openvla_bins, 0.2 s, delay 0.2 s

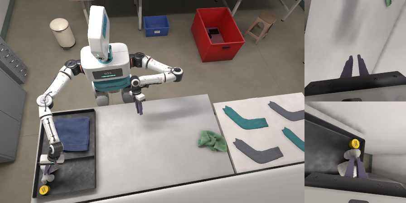R -691 467 1191, -48 74 46, -80 -17 -57, 9. L -92 81 1344, 9 84 54, 63 37 -69, 19. Base. Camera 1429, 7 -45 -89

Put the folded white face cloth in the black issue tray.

136 131 136 129 124 132 11 128 128 128 128 128 128 38 128 128 128
